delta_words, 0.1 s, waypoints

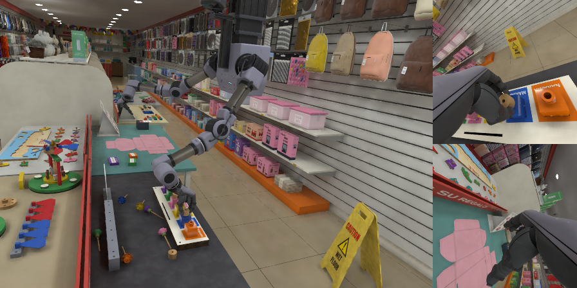R -626 417 2064, 15 82 56, -86 -16 48, 96, tips 15 -12 123, 26 105 124, 5 106 125, -16 106 122, -40 102 103. L -82 653 1128, 0 100 0, -71 0 -71, 25, tips 15 -27 124, 22 -66 125, 5 -67 125, -12 -43 56, -28 -40 51. Base. Camera 745, 2 28 96, 100 -8 0

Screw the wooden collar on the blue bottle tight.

R up 1 ccw 1 L down 1 away 2 ccw 4 close 13t500501500i500499500m500499500r500501501l501501502 B500500500
